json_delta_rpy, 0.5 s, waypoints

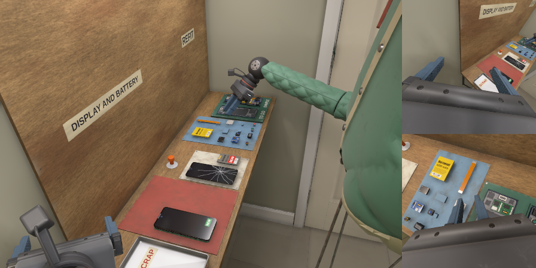R 593 -621 42, 49 41 -77, 64 -77 0, 26. L 534 235 283, 71 -59 -38, -67 -73 -13, 110. Base. Camera 192 428 665, 38 -75 -55, -91 -42 -6

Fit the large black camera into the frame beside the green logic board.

{"right": {"position": {"x": -44.6, "y": 54.1, "z": -2.2}, "rotation": {"roll": 0.1, "pitch": 0.2, "yaw": 33.4}}, "left": {"position": {"x": 0.0, "y": -0.1, "z": 0.0}}, "base": {"forward": -0.1, "left": 0.1, "turn_left": 0.0}}
